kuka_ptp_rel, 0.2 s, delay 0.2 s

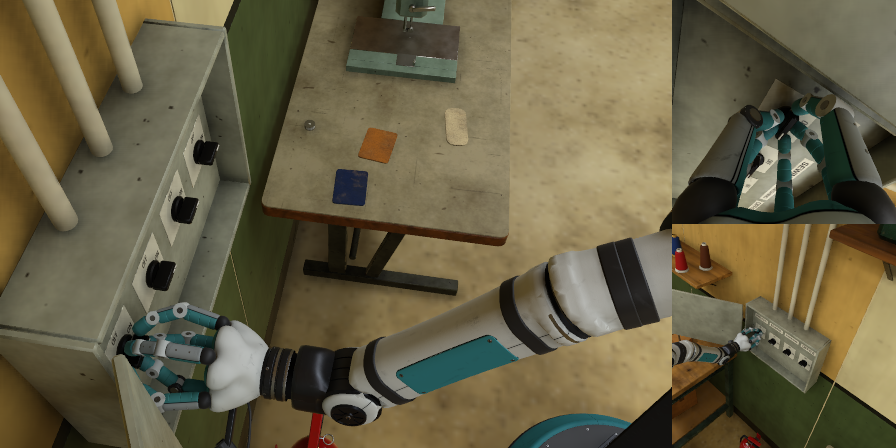R joints 35 57 79 15 -47 12, 754 -535 1288, 70 -71 0, -27 -26 93, 20, tips 0 -14 147, 27 -9 147, 9 12 147, -14 21 147, -14 -5 148. Torso joints 928. Camera 759 -139 2004, -34 -47 -82, -81 58 0

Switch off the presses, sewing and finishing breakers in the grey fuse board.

PTP_REL {A1 -0.04, A2 0.02, A3 -0.04, A4 0.05, A5 0.02, A6 -0.05}
GRIP(8.9)
SET_thumb({thumb_x 0.0, thumb_y 2.3, thumb_z -3.1})
SET_index({index_x -6.9, index_y 2.3, index_z -3.0})
SET_middle({middle_x -4.1, middle_y -6.2, middle_z -4.8})
SET_ring({ring_x 4.7, ring_y -6.3, ring_z -3.8})
SET_little({little_x 9.0, little_y 3.3, little_z -4.8})
